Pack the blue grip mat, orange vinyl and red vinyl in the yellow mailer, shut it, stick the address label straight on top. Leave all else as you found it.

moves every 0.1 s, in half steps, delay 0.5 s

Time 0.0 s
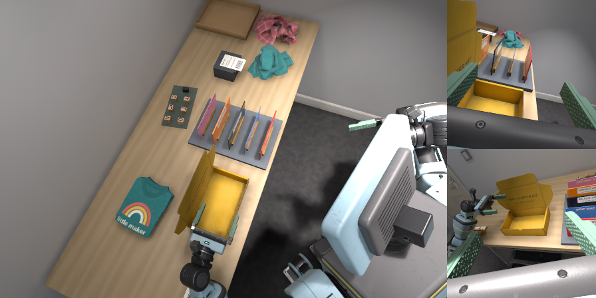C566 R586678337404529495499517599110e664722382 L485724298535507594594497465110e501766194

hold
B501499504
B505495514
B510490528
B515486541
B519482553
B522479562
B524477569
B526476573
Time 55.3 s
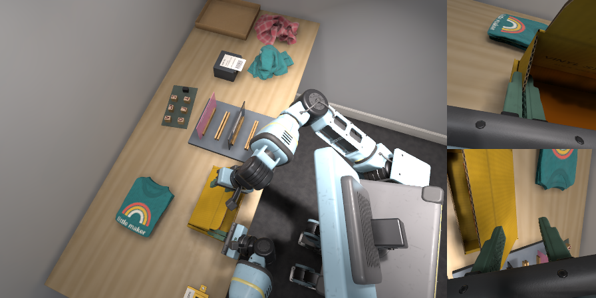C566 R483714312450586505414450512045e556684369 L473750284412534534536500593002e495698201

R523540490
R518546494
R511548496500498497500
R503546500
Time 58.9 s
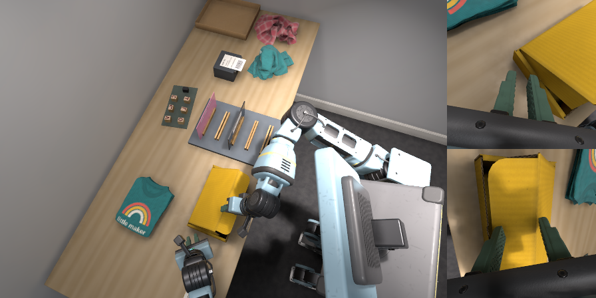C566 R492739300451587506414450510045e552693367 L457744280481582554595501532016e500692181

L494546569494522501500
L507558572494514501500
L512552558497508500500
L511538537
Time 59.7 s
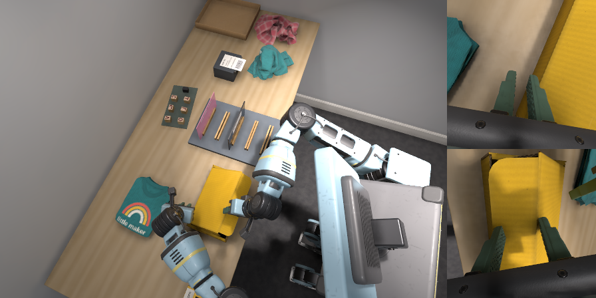C566 R494743299451587506414450510045e551695367 L449760312510590543598498481016e497709232

hold
L508504506502500501500
L515506510
R495504503 L518506512500500503500
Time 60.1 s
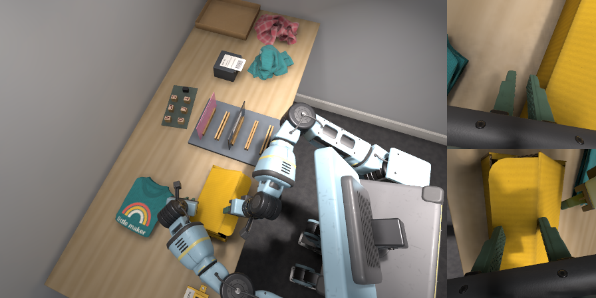C566 R494743299451587506414450510045e551695367 L451765317510590542598498480016e499712237

R491508505 L516504512
R485512509 L509504507
R480516512
R479518514
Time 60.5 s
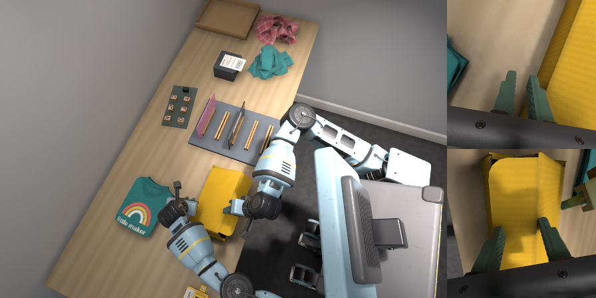C566 R494743299451587506414450510045e551695367 L451766317510590543598499480016e498712237

R480522512
R483526509
R487526507
R489520507
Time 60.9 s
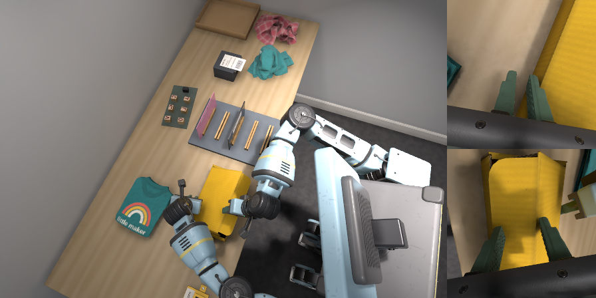C566 R493744300451587505414451510046e551696367 L454766319508590543598501481015e498711235

R491516505
hold
hold
hold
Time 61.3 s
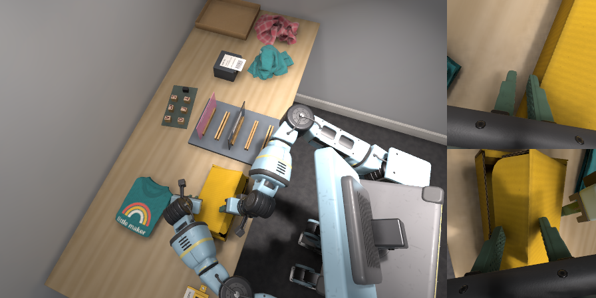C566 R490748301451587505414451510046e551699367 L454766319508590543598501480015e498711235

R496508505
R496512505502498504500
R499518504
R501524506
